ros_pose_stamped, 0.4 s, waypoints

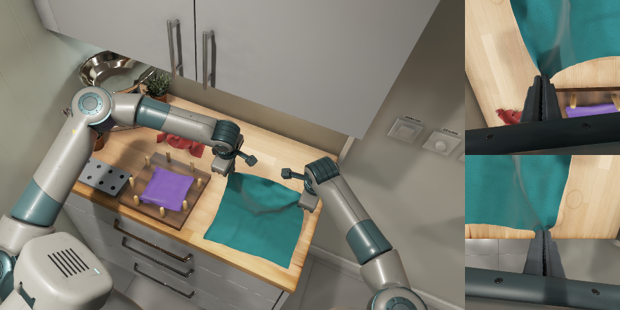R 640 -347 148, 28 0 -96, 96 -2 28, 2. L 639 -82 149, 28 0 -96, -96 2 -28, 2. Base. Camera 17 -306 1092, 57 20 -79, 41 -91 6
right_pose: {position: {x: 0.6395, y: -0.3472, z: 0.1480}, orientation: {x: 0.707, y: 0.693, z: 0.102, w: 0.097}}
right_gripper: {position: 0.0020}
left_pose: {position: {x: 0.6392, y: -0.0819, z: 0.1487}, orientation: {x: -0.694, y: 0.707, z: -0.098, w: 0.101}}
left_gripper: {position: 0.0020}
base: {forward: 0.0000, left: 0.0000, turn_left: 0.000}

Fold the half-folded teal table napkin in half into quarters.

right_pose: {position: {x: 0.6270, y: -0.3626, z: 0.1361}, orientation: {x: 0.707, y: 0.693, z: 0.099, w: 0.097}}
right_gripper: {position: 0.0040}
left_pose: {position: {x: 0.6290, y: -0.0869, z: 0.1468}, orientation: {x: -0.693, y: 0.706, z: -0.104, w: 0.105}}
left_gripper: {position: 0.0034}
base: {forward: 0.0000, left: -0.0002, turn_left: 0.000}
